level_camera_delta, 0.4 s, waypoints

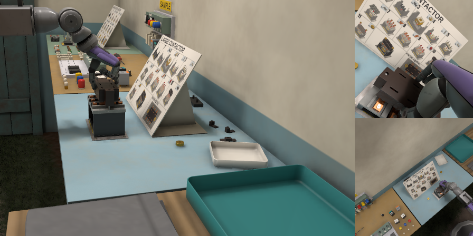R -208 331 1208, -3 100 1, 95 3 32, 30, tips 14 11 123, 14 79 123, 7 33 70, -8 29 64, -17 31 56. Base. Camera 479, 2 34 94, 100 -5 0

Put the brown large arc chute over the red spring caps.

R500510500500500500485t501531492i505466493m500500500r500500499l500500500 B500500500
